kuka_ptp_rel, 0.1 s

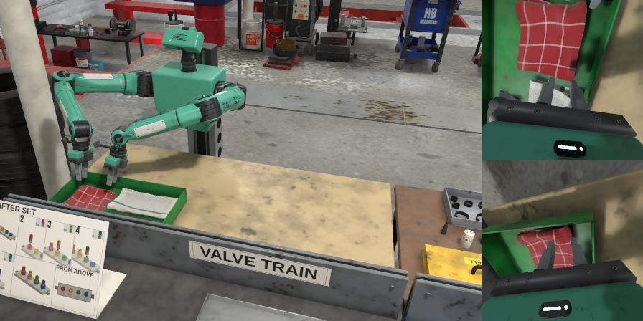R joints 106 43 -113 96 -91 67 141, 675 -244 80, 26 1 -97, -97 -4 -26, 30. L joints 106 5 -113 80 98 -56 -13, 667 -101 81, 27 -20 -94, -96 -9 -26, 30. Torso joints 542. Base. Camera 1923 875 1094, -82 -26 -52, -31 95 1

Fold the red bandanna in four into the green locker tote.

R: PTP_REL {A1 0.92, A2 0.10, A3 0.48, A4 -0.06, A5 0.87, A6 1.07, A7 -0.42}
R: GRIP(32.0)
L: PTP_REL {A1 0.75, A2 0.30, A3 0.77, A4 0.01, A5 0.70, A6 -1.01, A7 -0.47}
L: GRIP(31.8)
